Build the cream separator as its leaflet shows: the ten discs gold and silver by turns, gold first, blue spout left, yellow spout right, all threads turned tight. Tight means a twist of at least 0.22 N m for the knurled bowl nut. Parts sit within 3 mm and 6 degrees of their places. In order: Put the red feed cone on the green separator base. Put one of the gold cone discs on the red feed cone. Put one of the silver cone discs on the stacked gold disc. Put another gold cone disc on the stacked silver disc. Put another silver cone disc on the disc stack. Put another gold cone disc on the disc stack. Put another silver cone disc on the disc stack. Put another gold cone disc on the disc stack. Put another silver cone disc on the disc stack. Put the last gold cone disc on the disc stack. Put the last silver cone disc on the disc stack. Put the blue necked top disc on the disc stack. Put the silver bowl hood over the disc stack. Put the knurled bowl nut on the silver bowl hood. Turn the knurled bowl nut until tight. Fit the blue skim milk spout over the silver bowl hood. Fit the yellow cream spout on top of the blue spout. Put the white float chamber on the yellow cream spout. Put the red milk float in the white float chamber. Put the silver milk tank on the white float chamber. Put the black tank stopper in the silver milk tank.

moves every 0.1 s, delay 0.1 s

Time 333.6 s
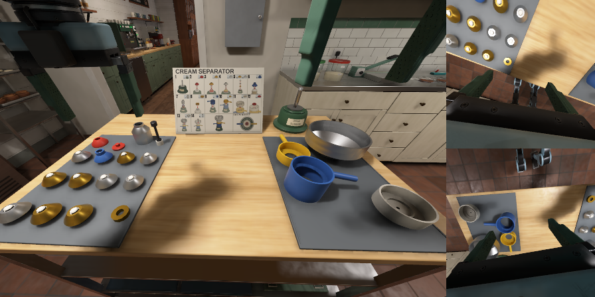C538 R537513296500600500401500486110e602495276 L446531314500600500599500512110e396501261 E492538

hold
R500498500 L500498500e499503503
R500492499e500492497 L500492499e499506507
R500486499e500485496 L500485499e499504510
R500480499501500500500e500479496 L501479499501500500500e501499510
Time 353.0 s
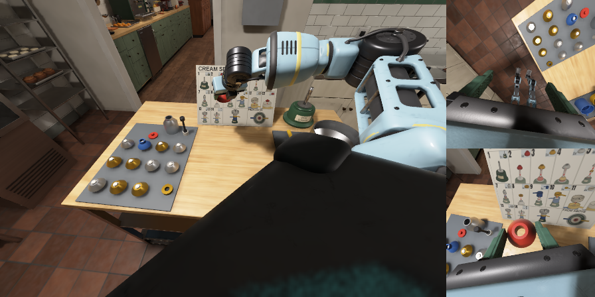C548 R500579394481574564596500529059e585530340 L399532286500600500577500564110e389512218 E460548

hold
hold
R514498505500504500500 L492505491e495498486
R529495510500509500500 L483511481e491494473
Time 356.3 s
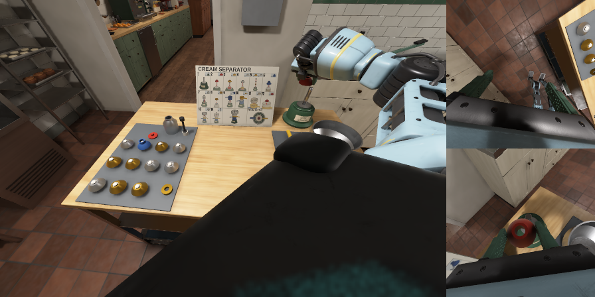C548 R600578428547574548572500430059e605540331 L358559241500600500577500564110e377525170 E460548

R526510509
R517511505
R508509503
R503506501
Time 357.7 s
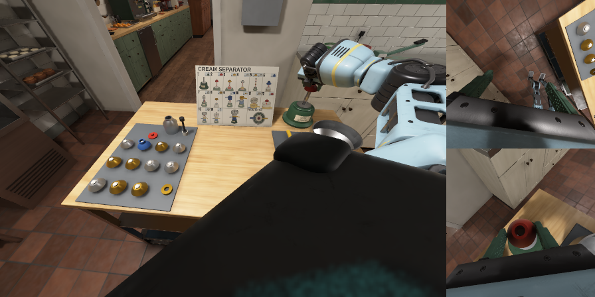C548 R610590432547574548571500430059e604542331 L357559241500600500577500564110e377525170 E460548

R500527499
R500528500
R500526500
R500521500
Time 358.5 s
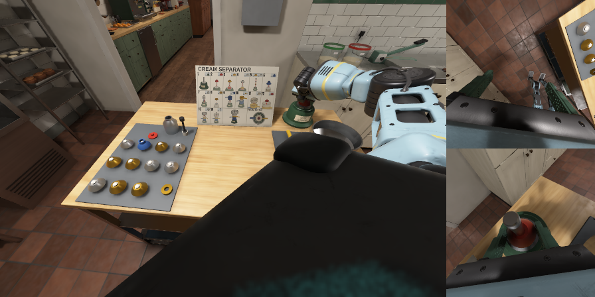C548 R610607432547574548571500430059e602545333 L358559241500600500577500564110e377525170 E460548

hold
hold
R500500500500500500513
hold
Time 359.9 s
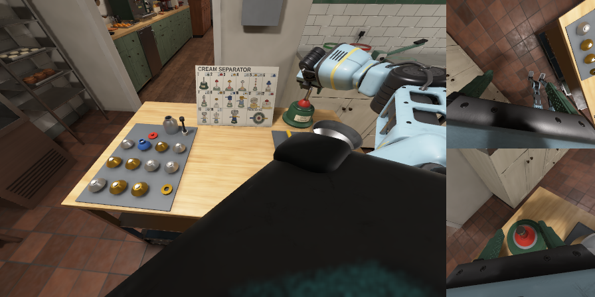C548 R609588431546574548572500430072e605543331 L357559241500600500577500564110e377525170 E460548

R490448498500498500500
R486448497500497500503
R479453494499496500500
R471462491499494501500
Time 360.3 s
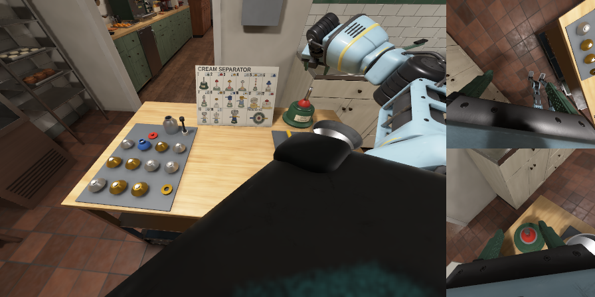C548 R604565430544575550575500433075e605539330 L357559241500600500577500564110e377525170 E460548

R461479489499492501500
R454496486499490501500
R446511484498489501500
R441520482498488501500
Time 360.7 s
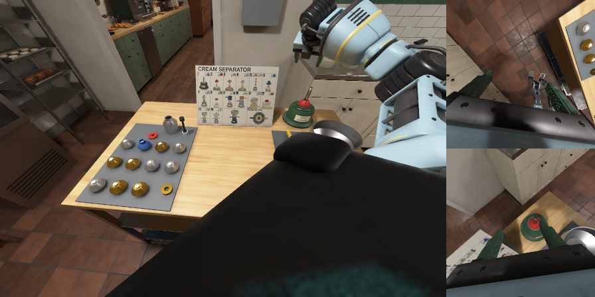C548 R583559423535576554584500446075e604538330 L357559241500600500577500564110e377525170 E460548

R439524481498487501500e497500503
R438524481498486502500e495498505
R438523481498486502500e491497507
R438524480497486501500e487496509
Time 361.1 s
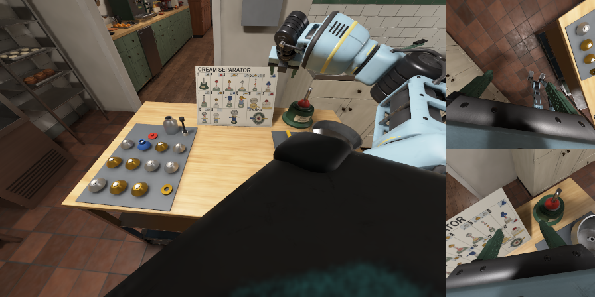C548 R557569415523578558593500464075e602538332 L357559241500600500577500564110e377525170 E460548

R438523480497486501500e484496510
R439523479497487501500e480495512
R439524479498487501500e476494513
R438522480498486501500
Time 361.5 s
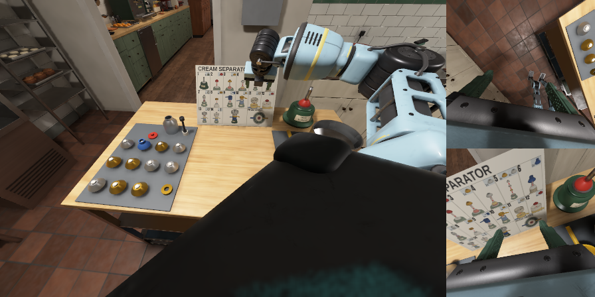C548 R534577407512580559598499480075e596536336 L358559241500600500577500564110e377525170 E460548

R439522480498486501500
R439523480497486501500
R439523480498486500500e463498513
R439522479498487500500e459498512
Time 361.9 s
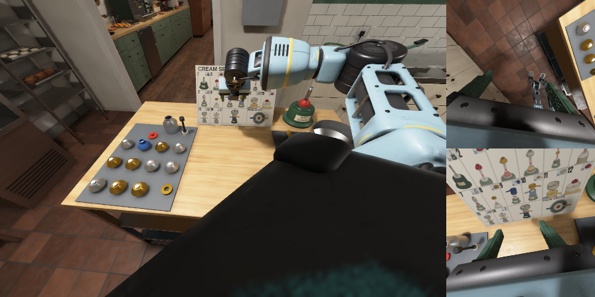C548 R507587398499582558600500501075e583535342 L358559241500600500577500564110e377525170 E460548

R439522479498487500500e459500510
R440522479498486500500e457504508
R439522479498486500500e455506506
R439522479498486500500e454506503
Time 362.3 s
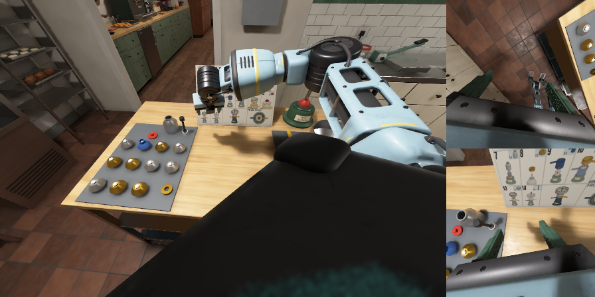C548 R480597389489583554598499521075e564535347 L358559241500600500577500564110e377525170 E460548

R440523479498486500500
R440521479498487500500
R441524478498487499500
R441523479498487499500
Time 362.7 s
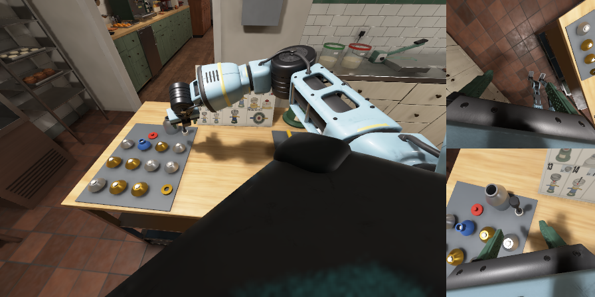C548 R454607380479585548592500540075e543539347 L358559241500600500577500564110e377525170 E460548

R445522481499487500500e453515488
R452522483499489500500e459514486
R465520488499492500500
R479519493500495500500
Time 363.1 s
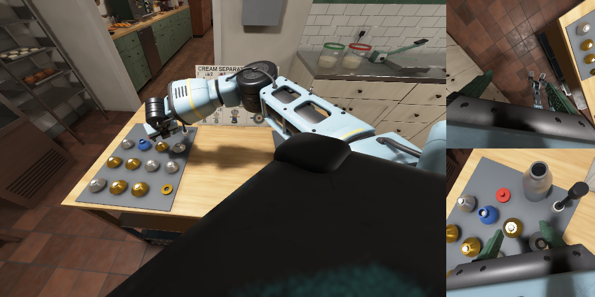C548 R431617371472587541583500556075e522546342 L358559241500600500577500564110e377525170 E460548

R492513498
R498507499500499500500
R500503500
hold
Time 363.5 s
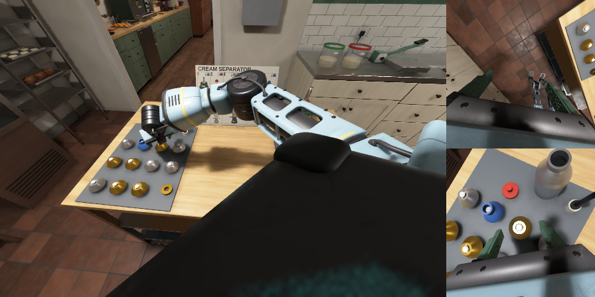C548 R427622370471587540581500558075e517550339 L358559241500600500577500564110e377525170 E460548

R500500501
hold
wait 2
R496508503
R492516505
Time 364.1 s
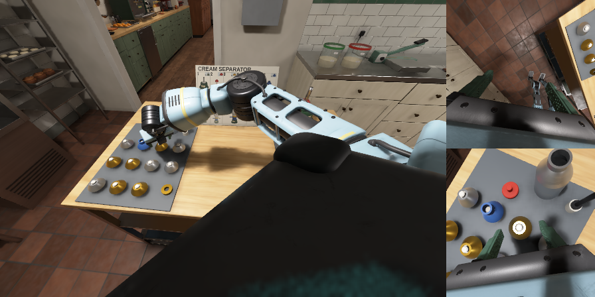C548 R428622370471587540581500558075e517550339 L358559241500600500577500564110e377525170 E460548

R493521503
R497519502
R500513501
R501507500500500500479
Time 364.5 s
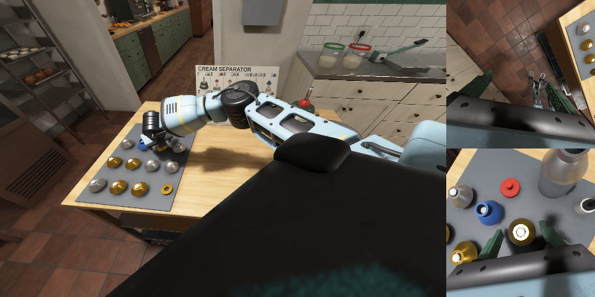C548 R425629372471587540581500558075e513556337 L358559241500600500577500564110e377525170 E460548

R500502500
hold
hold
hold
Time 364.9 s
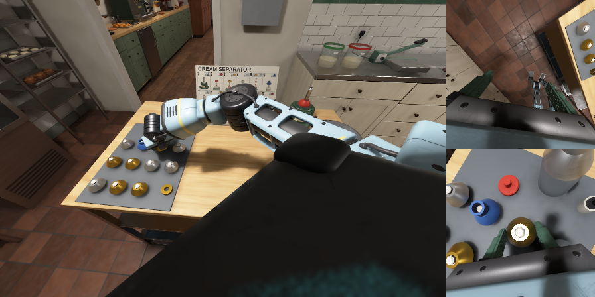C548 R425631372471587540581500558058e513557337 L358559241500600500577500564110e377525170 E460548

R500500500500500500495
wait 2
R500488500
R501475500
R507470503500501500500
R518475506500503500500
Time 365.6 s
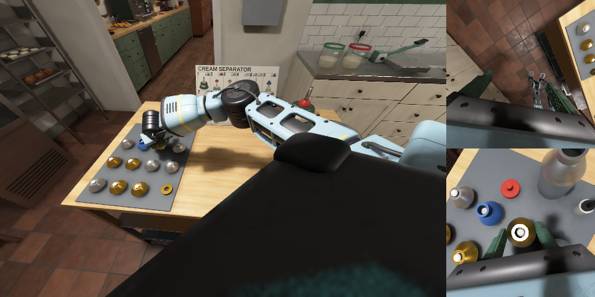C548 R425626372471587540581500558058e514554338 L358559241500600500577500564110e377525170 E460548

R535476512500506500500
R551477518500508500500e545477518
R560479520500510500500
R562482520499510500500
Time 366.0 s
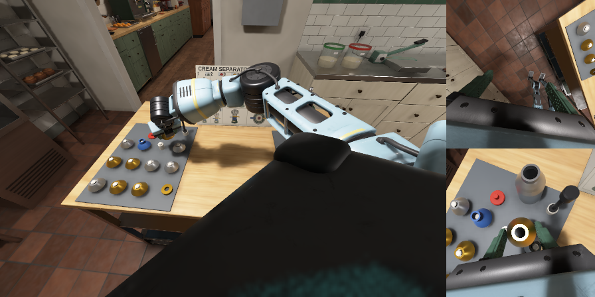C548 R439615377474586543586500552058e527545344 L358559241500600500577500564110e377525170 E460548

R564484521499510500500
R563483522500511500500 L500500500
R563483521500511499500e550489501
R564483521500511499500e550489497
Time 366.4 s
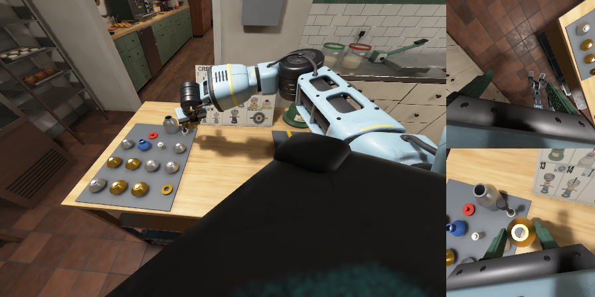C548 R470606387482586547593500536058e557539348 L358559241500600500577500564110e377525170 E460548

R563483520499510500500e550493494
R563482521500510500500e548495491
R563485521500511499500
R563483521500511499500
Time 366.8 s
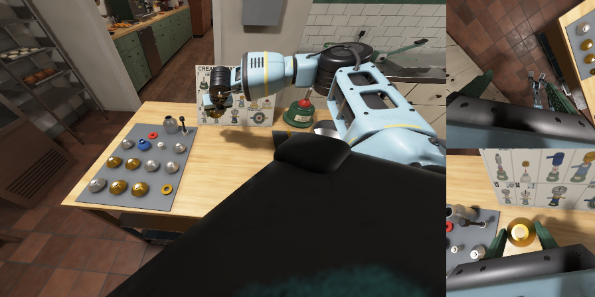C548 R494600394488587549597501523058e573537345 L358559241500600500577500564110e377525170 E460548

R563484520500510500500
R563483520500510500500
R563483520500511499500
R563483521500511499500
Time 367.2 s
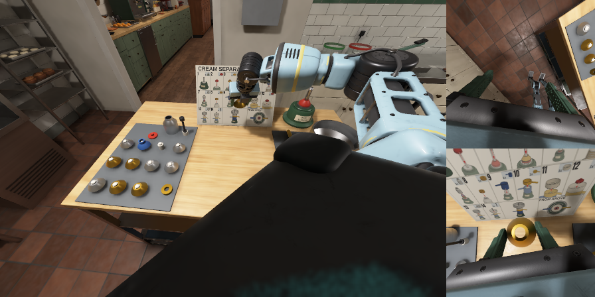C548 R521592403496587550600501508058e592538339 L358559241500600500577500564110e377525170 E460548

R562483521500510500500
R562483520500510500500
R563483520500511499500
R563483520500511499500
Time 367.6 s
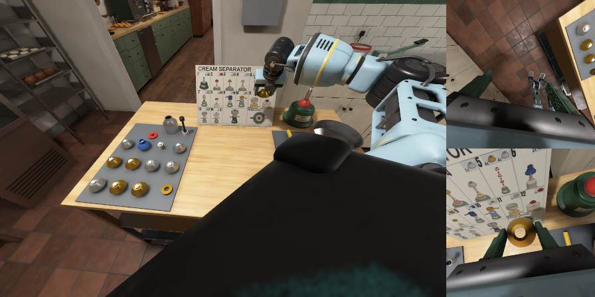C548 R549585412503587550600501492058e603541332 L358559241500600500577500564110e377525169 E460548

R563483520500511500500
R563483520501510500500
R563483520501510499500
R563485520500510499500e499495502
